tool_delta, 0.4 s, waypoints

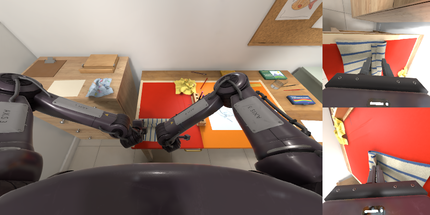R 47 630 289, 0 68 74, 0 74 -68, 2. L -110 607 270, 9 79 61, -1 -61 79, 31. Base. Head 0 56. Camera 1409, 0 83 56, 100 0 0

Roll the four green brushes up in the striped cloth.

R500500500500500500501 L498513497522494497531 B500500500 E499500
